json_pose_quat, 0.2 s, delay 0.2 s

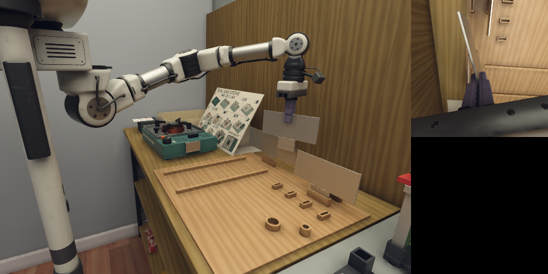R 774 -267 1065, 0 0 -100, -99 -13 0, 2. Base. Camera 139 -685 1217, 56 78 -29, 81 -58 1
{"arm": {"position": [0.774, -0.267, 1.065], "rotation": [0.000, -0.751, 0.661, -0.001], "gripper": 0.002}, "base": [0.000, 0.000, 0.000]}

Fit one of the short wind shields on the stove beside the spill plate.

{"arm": {"position": [0.772, -0.151, 1.070], "rotation": [0.000, -0.817, 0.577, 0.000], "gripper": 0.000}}
